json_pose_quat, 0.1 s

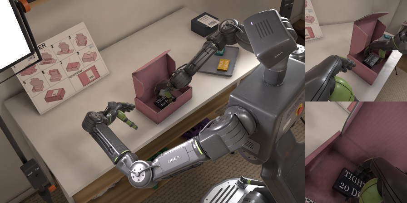R 513 8 832, 2 0 -100, 100 -8 2, 51, tips 15 14 125, 21 80 125, 4 80 125, -13 80 122, -28 77 109. L 492 224 919, -47 -56 -68, -77 64 1, 96, tips 16 12 123, 21 -106 124, 4 -106 126, -13 -107 122, -28 -104 102. Base. Camera -294 837 2017, 51 -48 -72, -74 -67 -9
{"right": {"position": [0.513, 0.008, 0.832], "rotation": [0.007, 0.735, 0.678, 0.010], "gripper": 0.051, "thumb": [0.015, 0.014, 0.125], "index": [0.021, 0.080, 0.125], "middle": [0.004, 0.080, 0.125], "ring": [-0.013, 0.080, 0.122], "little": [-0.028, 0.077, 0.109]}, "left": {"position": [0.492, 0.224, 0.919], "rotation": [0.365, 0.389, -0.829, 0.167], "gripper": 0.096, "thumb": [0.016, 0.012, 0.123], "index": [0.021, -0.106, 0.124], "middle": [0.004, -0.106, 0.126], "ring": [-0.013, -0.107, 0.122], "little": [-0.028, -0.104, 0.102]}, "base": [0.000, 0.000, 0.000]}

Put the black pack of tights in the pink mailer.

{"right": {"position": [0.513, 0.007, 0.821], "rotation": [0.008, 0.734, 0.678, 0.012], "gripper": 0.036, "thumb": [0.015, 0.026, 0.123], "index": [0.021, 0.074, 0.125], "middle": [0.004, 0.076, 0.124], "ring": [-0.013, 0.079, 0.121]}, "left": {"position": [0.492, 0.224, 0.921], "middle": [0.004, -0.106, 0.125], "ring": [-0.012, -0.107, 0.122], "little": [-0.028, -0.105, 0.102]}}
